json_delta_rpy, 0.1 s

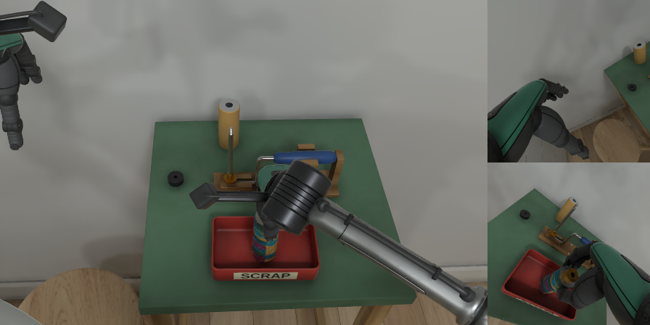R 449 -304 102, 0 -1 -100, 99 -14 0, 33, tips 15 22 124, 24 70 125, 6 69 125, -10 42 56, -22 42 51. L 522 7 295, 0 0 -100, -100 0 0, 96, tips 15 12 123, 21 -106 124, 4 -106 125, -13 -107 122, -28 -104 102. Base. Camera 47 -195 708, 65 -11 -75, -13 -99 3

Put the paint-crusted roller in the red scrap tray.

{"right": {"position": {"x": -0.9, "y": 0.0, "z": -1.0}, "grip": 0.19}}
